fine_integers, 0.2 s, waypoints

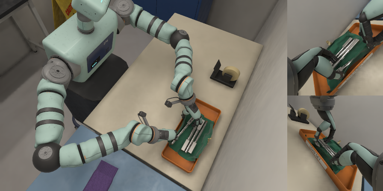R 585 -135 59, 10 37 -93, 90 36 24, 0, tips 9 40 104, 15 39 104, 1 42 107. L 617 -36 59, -10 -4 -99, -99 11 10, 40, tips 13 -13 105, 18 -66 105, 4 -66 105. Base. Camera 654 -457 883, -28 44 -85, 85 52 -1
58470,-13461,5902,-16205,-24928,-5588,0,900,4047,10379,1540,3931,10440,96,4227,10733,61749,-3575,5950,20313,-22628,-589,3997,1279,-1336,10461,1810,-6563,10543,354,-6623,10534,0,0,0

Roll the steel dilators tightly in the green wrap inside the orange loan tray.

58457,-13471,5910,-16204,-24929,-5590,0,1424,5311,9896,1647,3047,10049,404,3360,10273,62274,-4149,5712,20230,-23352,245,3998,1285,-1328,10462,1816,-6610,10534,353,-6660,10522,2,-5,-1
